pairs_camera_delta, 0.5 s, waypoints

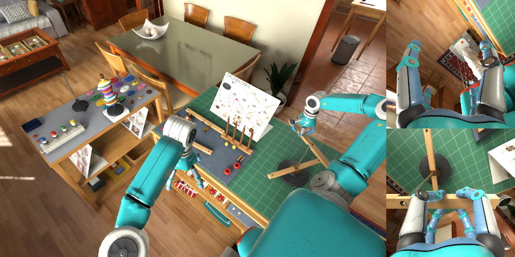R 546 16 1097, 4 65 76, 46 -68 56, 30, tips 0 -21 122, 22 0 122, 0 22 122, -23 0 122. L -29 146 721, 2 65 76, 68 -57 47, 126, tips 0 73 123, 73 0 123, 0 -73 123, -73 0 123. Base. Camera 1133, -2 -65 -76

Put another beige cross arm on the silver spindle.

R: position x=+3 y=+109 z=+127 rotation rx=-0.1 ry=+0.1 rz=+0.0 grip=-15 thumb thumb_x=+0 thumb_y=+18 thumb_z=-10 index index_x=-28 index_y=+1 index_z=-16 middle middle_x=+0 middle_y=-29 middle_z=-17 ring ring_x=+29 ring_y=+1 ring_z=-17 | L: position x=+0 y=+0 z=+0 | base forward=+0 left=+0 turn_left=+0.0
